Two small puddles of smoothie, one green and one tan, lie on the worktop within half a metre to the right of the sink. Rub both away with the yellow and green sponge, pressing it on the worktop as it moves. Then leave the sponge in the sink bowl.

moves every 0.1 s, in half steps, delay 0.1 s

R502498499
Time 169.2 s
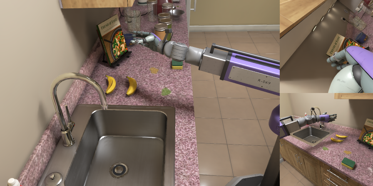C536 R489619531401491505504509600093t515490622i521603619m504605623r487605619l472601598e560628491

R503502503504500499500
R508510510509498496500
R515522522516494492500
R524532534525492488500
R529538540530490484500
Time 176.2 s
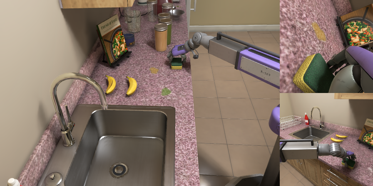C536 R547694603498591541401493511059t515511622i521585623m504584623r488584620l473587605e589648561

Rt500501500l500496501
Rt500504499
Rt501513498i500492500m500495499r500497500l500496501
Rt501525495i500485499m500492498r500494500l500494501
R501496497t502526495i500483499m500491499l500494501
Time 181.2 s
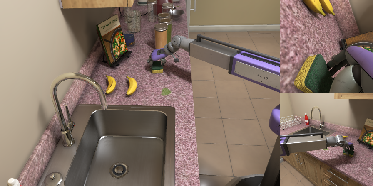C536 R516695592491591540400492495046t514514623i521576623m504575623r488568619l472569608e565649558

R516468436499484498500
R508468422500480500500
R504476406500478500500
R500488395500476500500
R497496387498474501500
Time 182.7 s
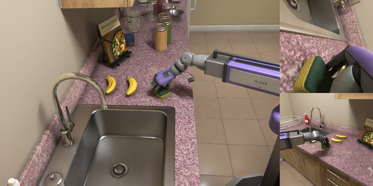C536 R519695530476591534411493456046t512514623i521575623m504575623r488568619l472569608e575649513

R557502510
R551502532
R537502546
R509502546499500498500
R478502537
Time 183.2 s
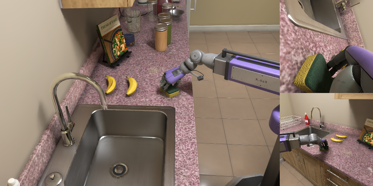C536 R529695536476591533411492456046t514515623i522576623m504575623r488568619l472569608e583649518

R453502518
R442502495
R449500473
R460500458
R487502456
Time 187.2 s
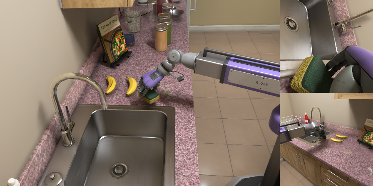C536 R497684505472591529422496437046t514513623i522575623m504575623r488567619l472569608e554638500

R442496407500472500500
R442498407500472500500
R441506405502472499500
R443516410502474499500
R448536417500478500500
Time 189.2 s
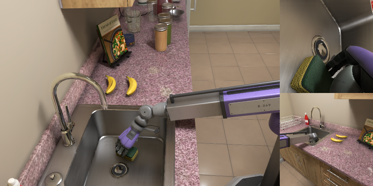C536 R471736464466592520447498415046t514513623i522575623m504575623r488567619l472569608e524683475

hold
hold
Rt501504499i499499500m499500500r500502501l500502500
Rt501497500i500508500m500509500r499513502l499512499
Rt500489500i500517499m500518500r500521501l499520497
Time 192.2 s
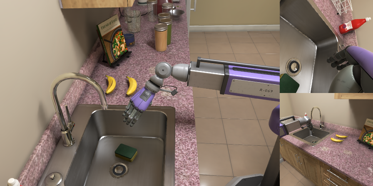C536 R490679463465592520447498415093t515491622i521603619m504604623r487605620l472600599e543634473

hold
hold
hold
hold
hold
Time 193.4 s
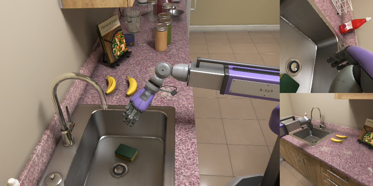C536 R490679463465592520447498415093t515491622i521603619m504604623r487605620l472600599e543634473

done
